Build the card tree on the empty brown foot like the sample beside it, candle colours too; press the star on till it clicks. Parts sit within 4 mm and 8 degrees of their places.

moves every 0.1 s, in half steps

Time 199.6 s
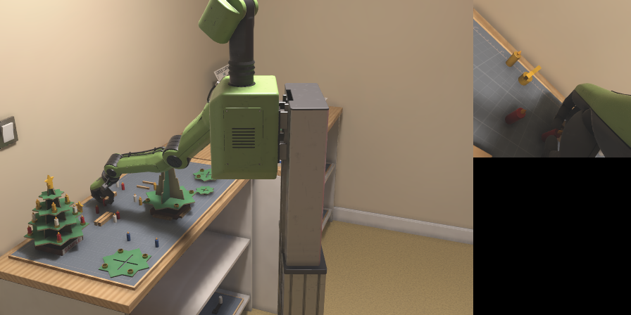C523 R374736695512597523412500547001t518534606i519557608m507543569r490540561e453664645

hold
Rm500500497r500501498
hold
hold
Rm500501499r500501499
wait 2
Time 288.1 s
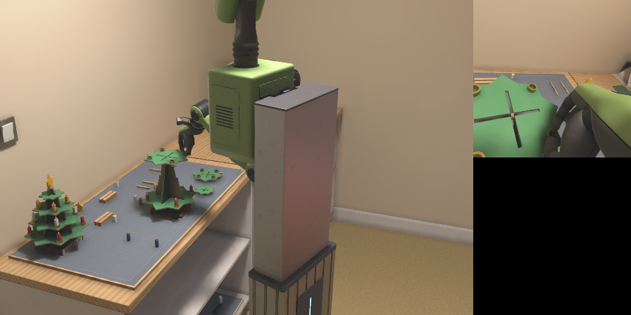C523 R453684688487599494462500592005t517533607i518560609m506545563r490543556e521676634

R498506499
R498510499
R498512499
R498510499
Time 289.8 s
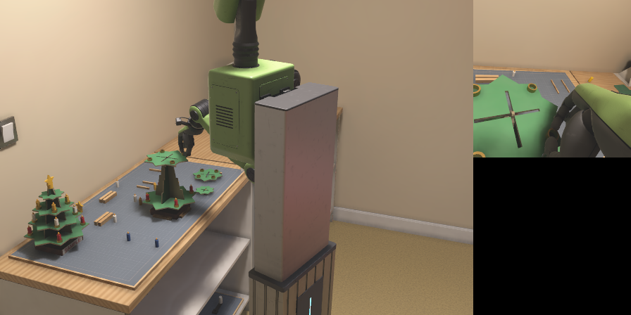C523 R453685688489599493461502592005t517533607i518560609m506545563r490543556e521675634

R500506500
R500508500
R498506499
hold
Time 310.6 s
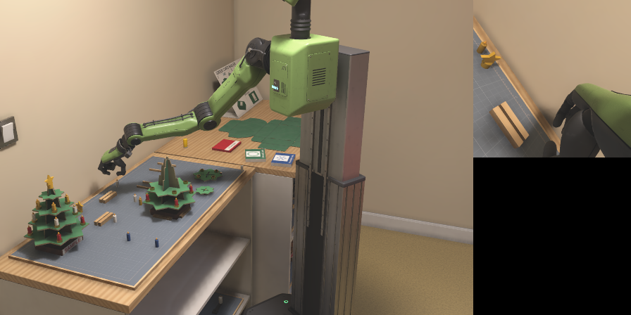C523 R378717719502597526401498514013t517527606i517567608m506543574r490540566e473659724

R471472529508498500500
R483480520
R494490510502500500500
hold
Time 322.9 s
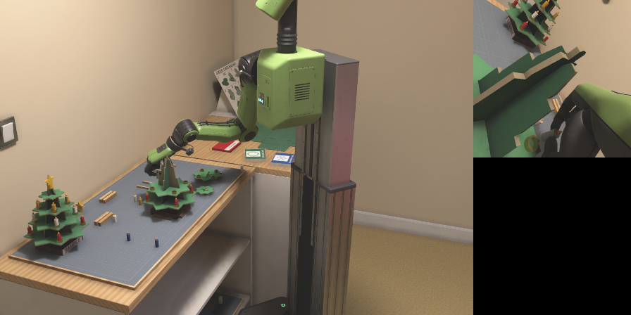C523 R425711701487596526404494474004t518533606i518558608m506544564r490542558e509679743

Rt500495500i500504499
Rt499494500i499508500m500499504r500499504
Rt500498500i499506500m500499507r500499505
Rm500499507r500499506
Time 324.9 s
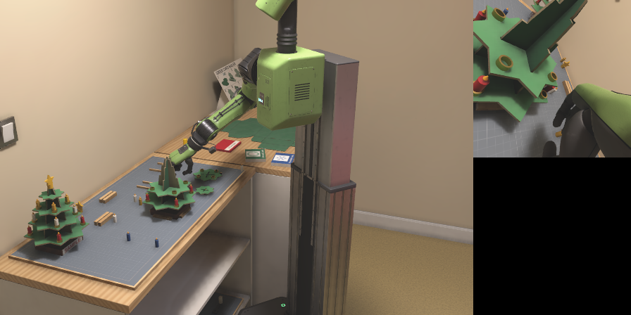C523 R444718716487596525408498462013t518527606i517567608m506543574r490540566e516653771

B500500497
B500500489
B500500476
B500500462
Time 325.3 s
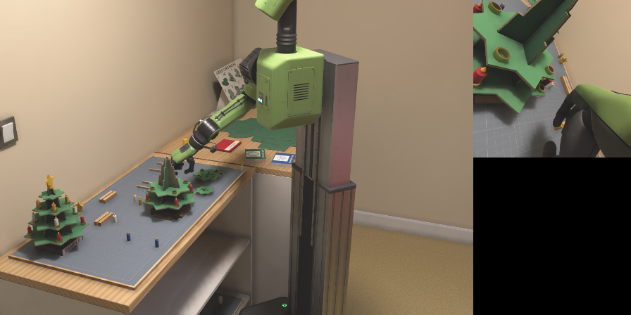C523 R446718721488596526406498466013t518527606i517567608m506543574r490540566e519653772

R502500502 B500500450
B500500441
B500500433
B500500426
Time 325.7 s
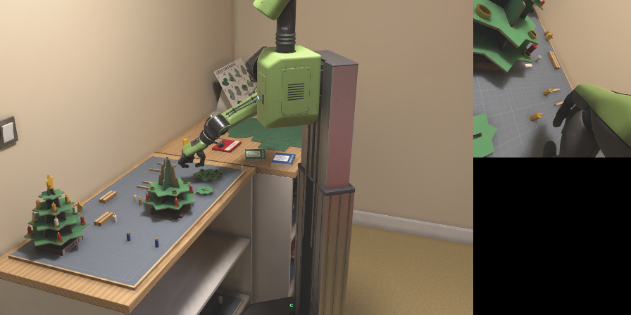C523 R457718739493596527402498483013t518527606i517567608m506543574r490540566e536652776

B500500421
R501500502 B500500419
B500500419
B500500421
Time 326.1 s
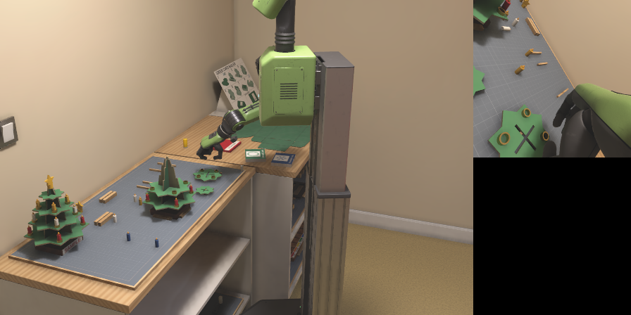C523 R475718760500596528400498506013t518527606i517567608m506543574r490540566e561652778

B500500426
B500500433
R499498498 B500500441
B500500451
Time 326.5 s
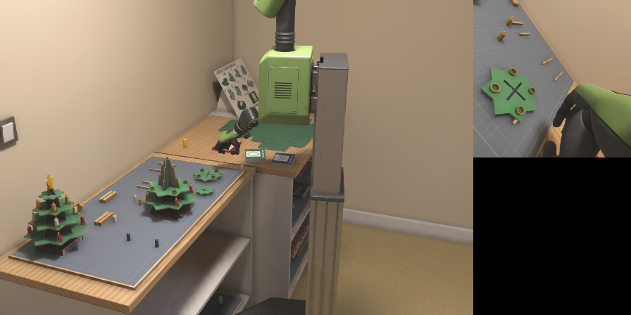C523 R494718772505596528403498524013t518527606i517567608m506543574r490540566e582652774

B500500463
R499500499 B500500475
B500500488
R497500497
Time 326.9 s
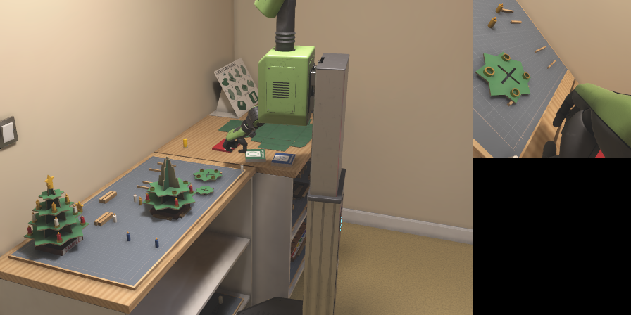C523 R500718776507596527405498530013t518527606i517567608m506543574r490540566e590652771

hold
hold
R500500500
hold
hold
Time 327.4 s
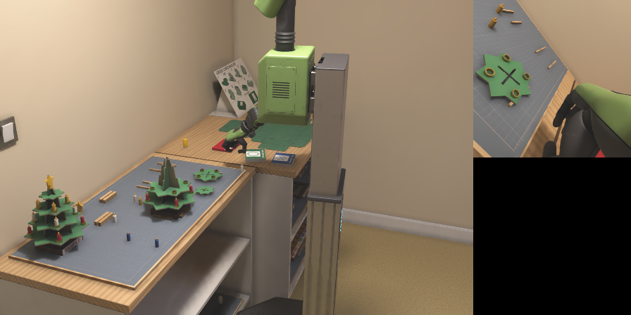C523 R500718776506596527405498530013t518527606i517567608m506543574r490540566e590653771

R500510500
R501524499499500499500
R503538497
R501546496499498499500
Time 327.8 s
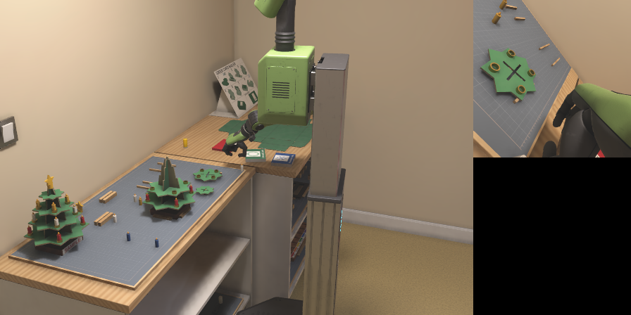C523 R500724775507596527405499530013t518527606i517567608m506543574r490540566e591657766

R500540494499498499500
R500528494
hold
R501504499
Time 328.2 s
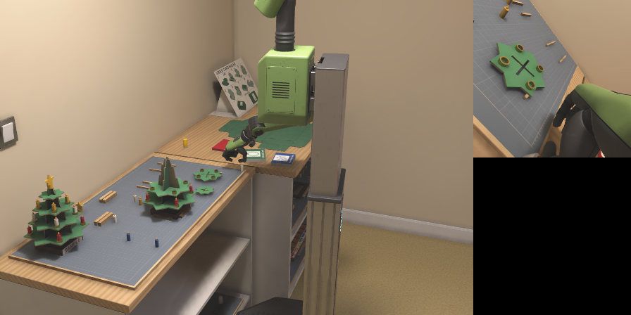C523 R500729774508596526404500529013t518527606i517567608m506543574r490540566e591662760

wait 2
R500500500
R500498500499502501500
R504492501497504503500
R510486501494506503500
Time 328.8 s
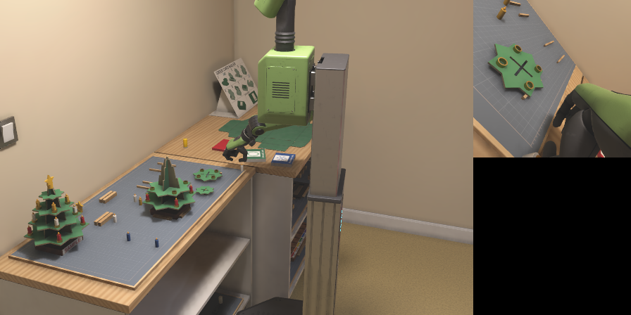C523 R501728774507597524405499531013t518527606i517567608m506543574r490540566e591661761

R517482500490512504500
R523484497486518506500
R522498494485520505500
R521512492485518505500
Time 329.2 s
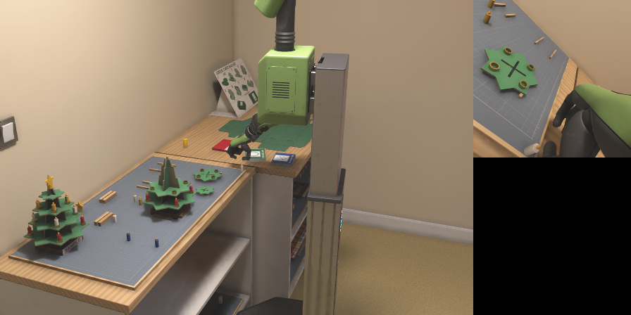C523 R505726773506599514409499542013t518527606i517567608m506543574r490540566e593653768

R517518494489512503500
R511516497493506502500
R504510498
hold
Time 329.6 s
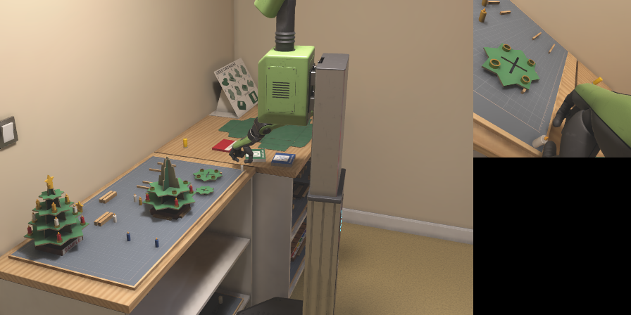C523 R507729773505599510411500546013t518527606i517567608m506543574r490540566e595653766

R500500500500500500500
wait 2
R500508500
R500518500
R499526501
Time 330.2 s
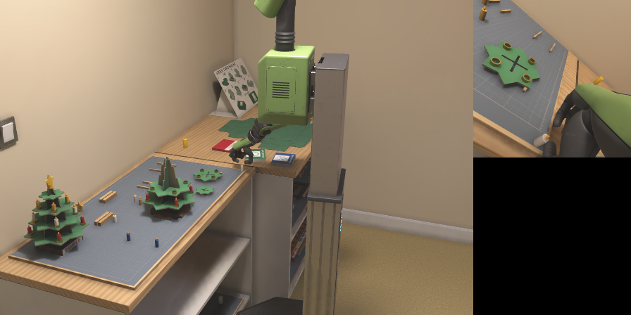C523 R507730773505599510411500546013t518527606i517567608m506543574r490540566e595655765

R499530501
R499528499
R499520499
hold
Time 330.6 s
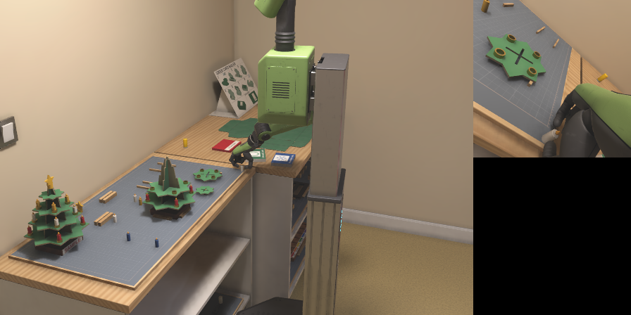C523 R507736773505599510411500546013t518527606i517567608m506543574r490540566e595660760

R500502500
hold
Rt500505500i500495500
hold
Ri501495500
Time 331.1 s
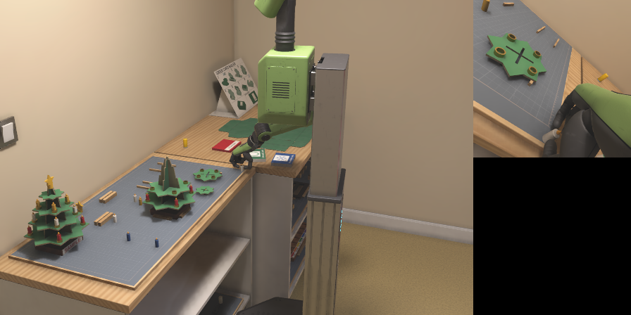C523 R507736773505599510411500546008t518530606i518564608m506543574r490540566e595660759

Rt500502500i501495500
Rt500501500i501495500
Rt500501500i500495500
Rt500503500i500495500
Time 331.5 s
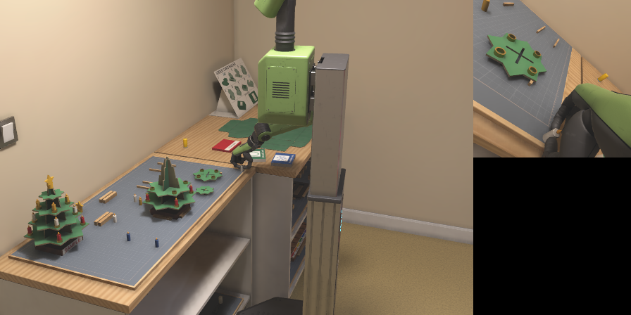C523 R507736773505599510411500546003t518532607i519558608m506543574r490540566e595660759

Rt500504500i500495500
Rt500501499i500498499
Rt501503498i501497497m500500498r500501498
Rm500500497r500500497
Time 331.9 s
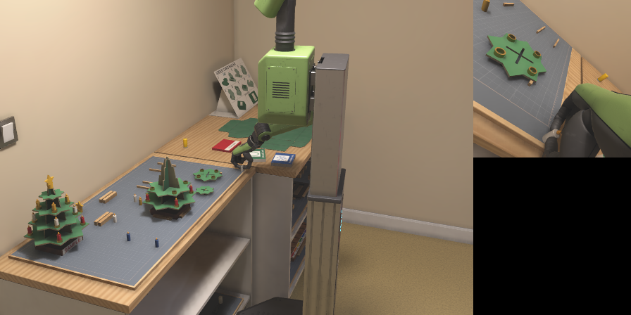C523 R507736773505599510411500546002t517533607i518557609m506543574r490540566e595660760

Rt500505498i501495498m500500497
Rm500500497r500500497
Rm500500497r500500497
Rm500500497
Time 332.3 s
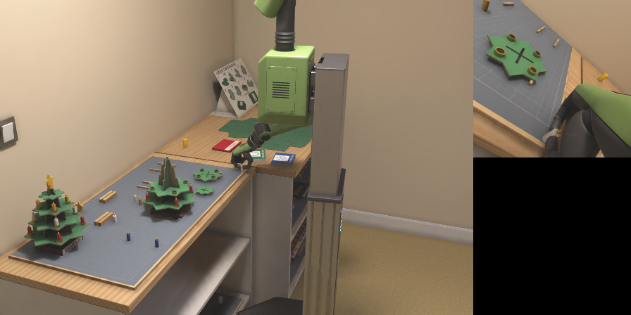C523 R507736773505599510411500546001t517534606i519556608m507543569r490540561e595660759

R500494500i501495497m500500497r500500497
R499482501500502500500
R483470506503502500500m500500497r500501498
R456462514509504503500
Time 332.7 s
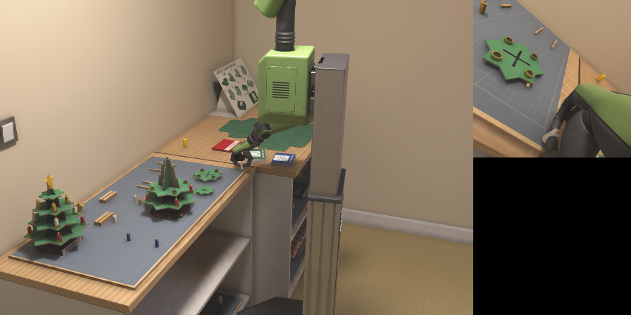C523 R506733773505599510412500547001t517534606i519556608m507543566r490541558e594658762

R430458521511506503500
R410456525513508504500m500501499r500501499
R400454524511508503500
R396448519510508501500
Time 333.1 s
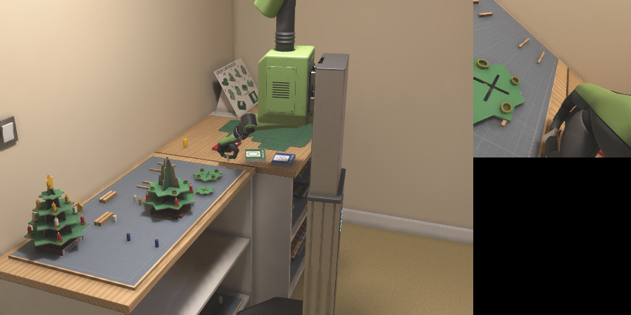C523 R489725778503598518414493551001t517534606i519556608m507544564r490542557e582669759

R400444512507506501500
R405440506504504501500
R419442500
R433448497
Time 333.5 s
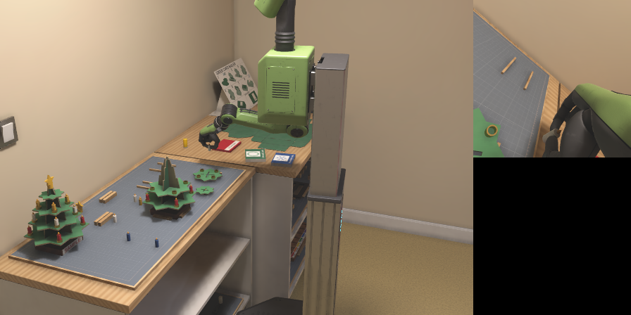C523 R469713780504598521416491554001t517534606i519556608m507544564r490542557e562680754

R452462495
R469474495
R484486496
hold
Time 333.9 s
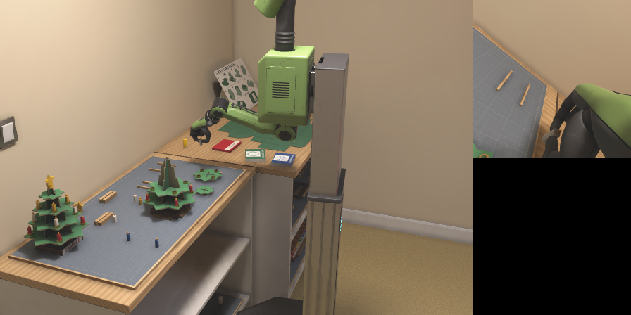C523 R462707779504598521416491554001t517534606i519556608m507544564r490542557e552682752

hold
R500500500
hold
B496500500
R500500500 B483500500
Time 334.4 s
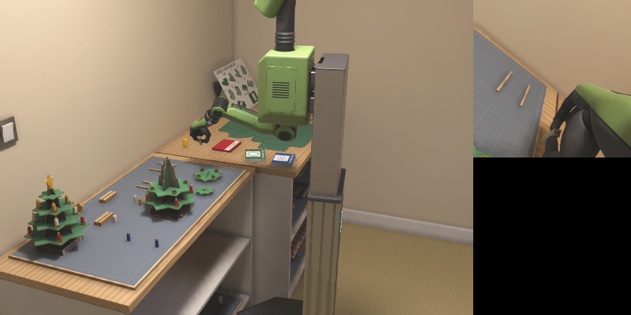C523 R462707779503598521416491554001t517534606i519556608m507544564r490542557e552682752

B467500500
B454500499
B450500499
B455500499
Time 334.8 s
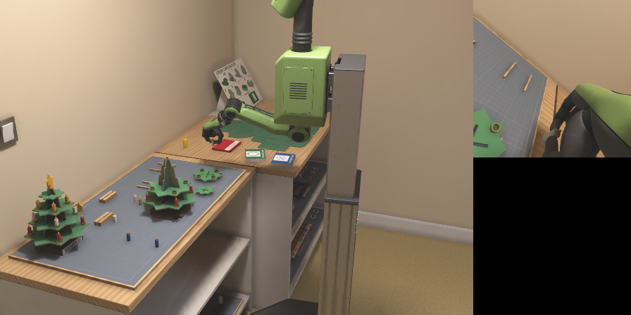C523 R479706775503598521416491554001t517534606i519556608m507544564r490542557e568682748

B469500500
R492504503500500500500 B486500501
Rt501503498 B498500509
B502500523
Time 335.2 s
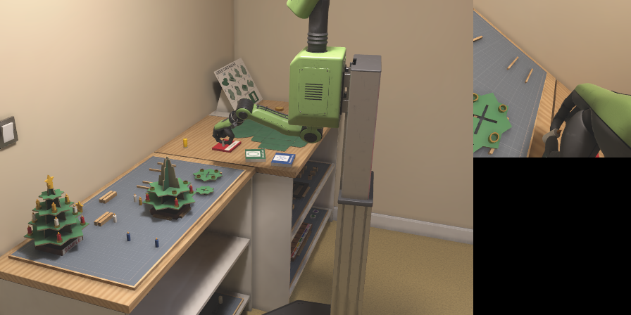C523 R486707772503598521416491553001t517534606i519556608m507544564r490542557e576682746

R496500499 B501500540
B500500554
R502498496 B500500565
R499500498 B500500572
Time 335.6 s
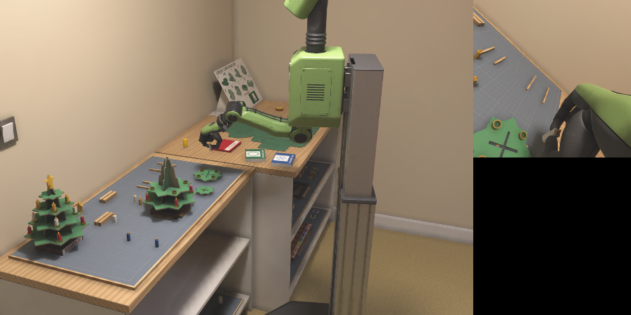C523 R471706758500598521409491541001t518534606i519556608m507544564r490542557e564682745

R496502498 B500500575
B500500575
B500500571
B500500564
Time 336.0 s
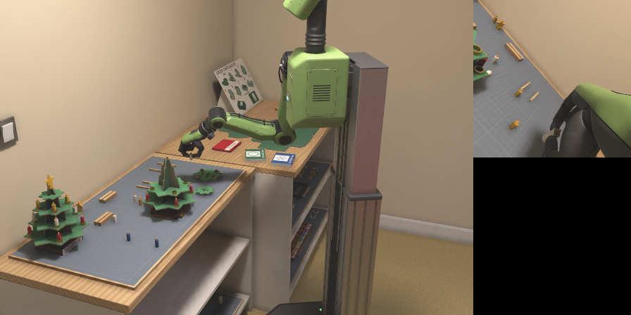C523 R454707736496598521403491523001t518534606i519556608m507544564r490542557e546682740

B500500553
R501500502 B500500540
B500500524
R503500501
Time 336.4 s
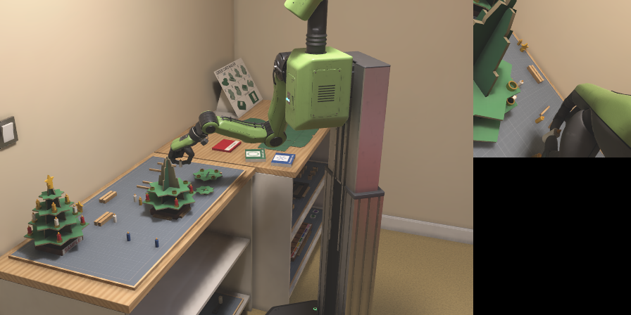C523 R445707718493598520401491508001t518534606i519556608m507544564r490542557e537682736

R503500501
hold
hold
hold
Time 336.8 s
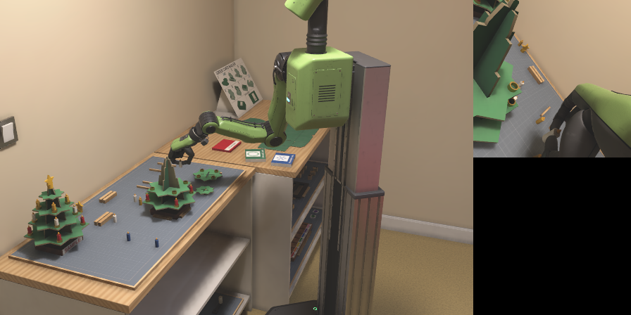C523 R445707718493598520401491508001t518534606i519556608m507544564r490542557e537682736

R493500492
R486498484497498499500
R475496468496496499500
R463496453495494497500
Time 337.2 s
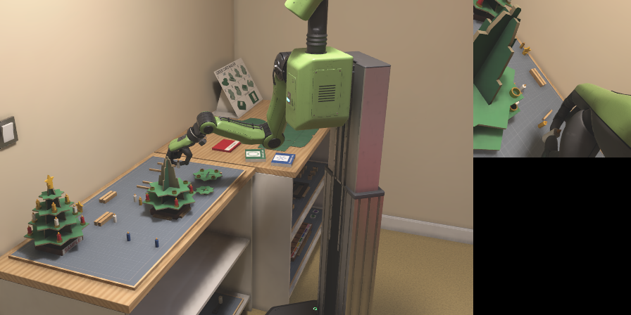C523 R442706715493598518401492507001t518534606i519556608m507544564r490542557e535683732

R457492441492490496500
R455488435493490498500
R461488441493490498500
R469488453496492499500
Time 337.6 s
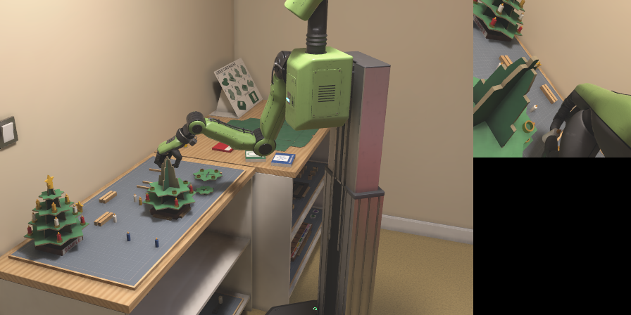C523 R434705702494599513400494501001t518534606i519556608m507544564r490542557e525685719

R481490468496494499500
R489494480498496501500
R496498489
hold
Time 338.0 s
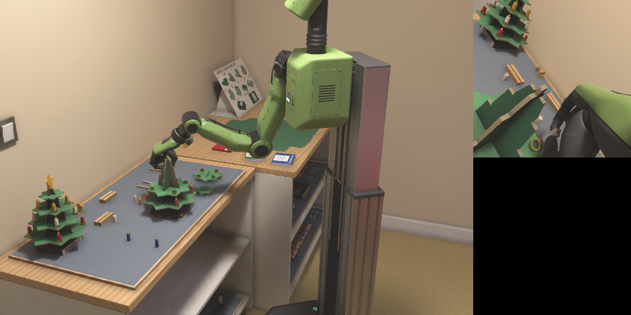C523 R431703698494599511400494498001t518534606i519556608m507544564r490542557e522685715

hold
R500500500500500500500
R500502500
R502514499501498502500
R503526501501496504500
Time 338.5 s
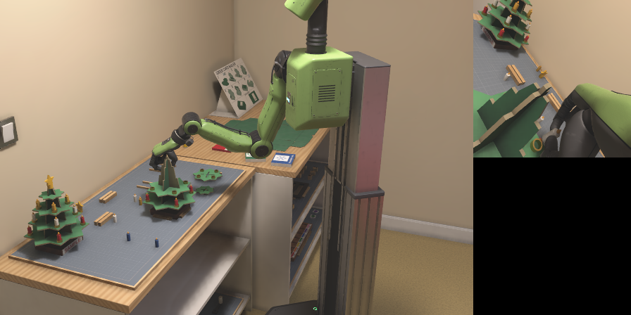C523 R431705697493599511400493497001t518534606i519556608m507544564r490542557e523685715

R503528501
R500520500501498502500t500503500
R499520498
R500522500500498500500
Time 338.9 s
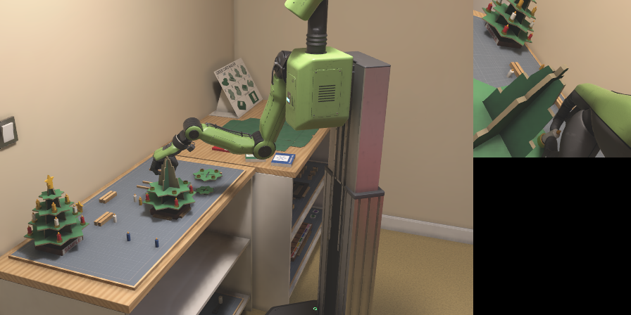C523 R431709697492599511400492495002t518534607i519556608m507544564r490542557e525686715

hold
hold
R500500500
hold
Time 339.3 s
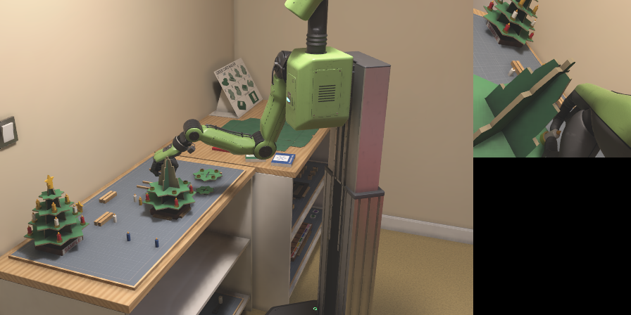C523 R431711698492599511400492494002t518533607i519556608m507544564r490542557e526686715

Rt500503499i500496498
Rt500501499i500499499
Rt500499500i500501500
Rt500497500i500502500
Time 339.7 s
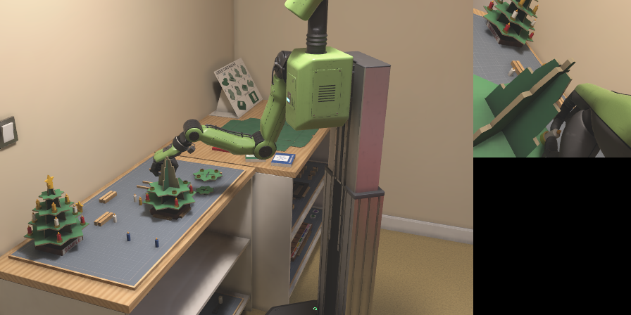C523 R431711698492599511400492494003t518533607i518557608m507544564r490542557e526686715

Rt500496500i500503500
Rt500495501i500504500
Rt500495500i499508500m500499504r500499504
Rt500498500m500500506r500499505
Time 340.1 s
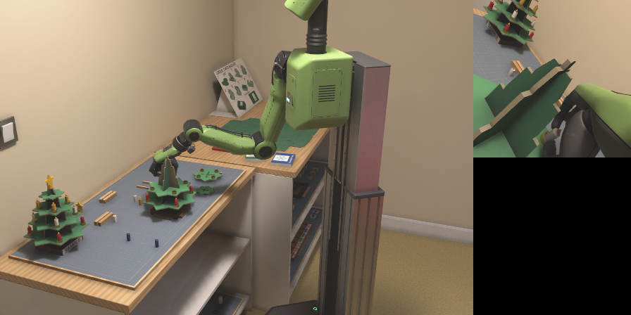C523 R431711698492599511400492494011t518527607i518563608m507544566r490541559e526686715

Rm500500506r500499506
Ri500501499m500500506r500499505
R500498500
R500488500m500500503r500500502
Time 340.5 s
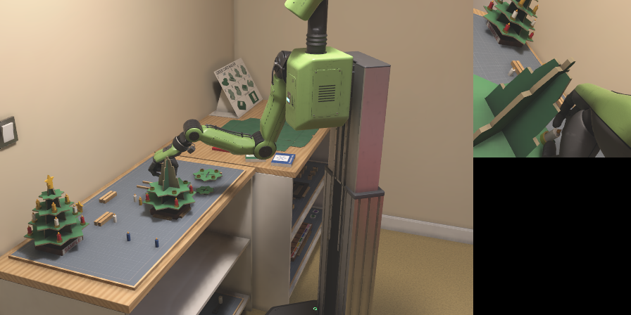C523 R431711698492599511400492494012t518527607i518566608m507543573r490540565e526686715

R499480504501502502500t500501499r500500501
R495492529500508506500
R493514559501514508500
R491534585500518513500
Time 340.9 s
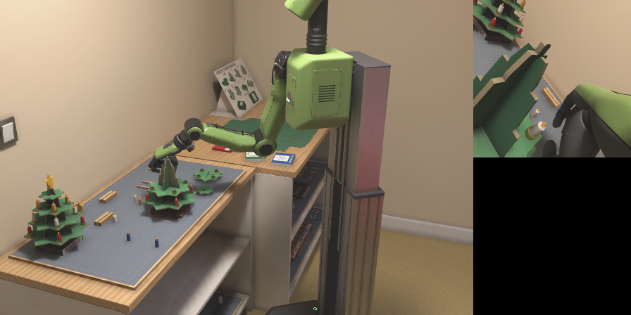C523 R430711705488599512401488501012t518528606i518566607m507544574r490540566e527685720

R492542600498518518500
R496544607498518518500
R499538610496516518500
R502530613496512520500
